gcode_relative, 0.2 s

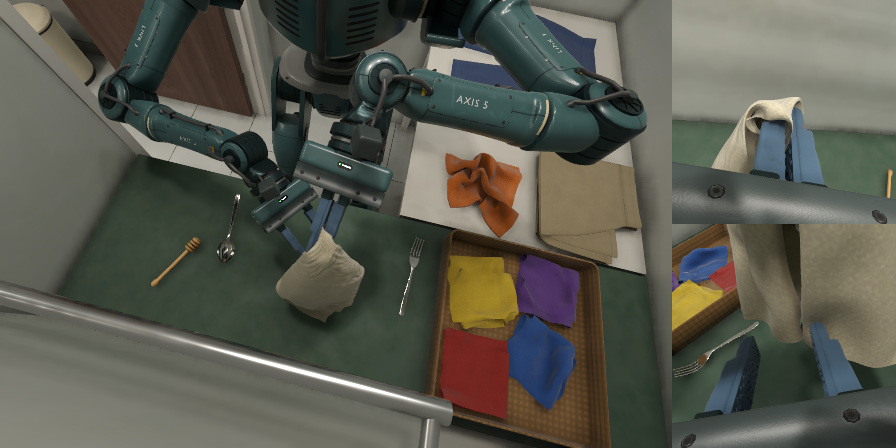R 478 49 979, 57 70 -43, 78 -63 0, 41. L 527 64 1149, 86 -18 -47, -21 -98 0, 2. Base. Camera 638 89 1530, -36 -2 -93, -17 99 5

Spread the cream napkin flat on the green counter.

T1 G91 G1 X6.8 Y9.8 Z-5.6
T2 G91 G1 X0.0 Y0.0 Z0.0 A0.0 B0.0 C0.0 S0.0
